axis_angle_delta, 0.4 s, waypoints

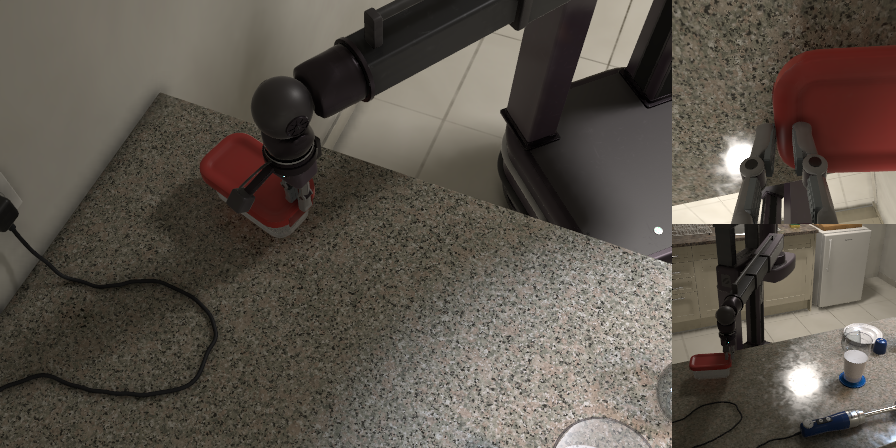R 241 -890 82, 1 0 -100, -87 -49 -1, 11. Camera 821 -1006 983, -50 14 -86, 35 93 -5

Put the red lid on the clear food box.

position: 0.0 0.0 0.0; gripper: 5.0
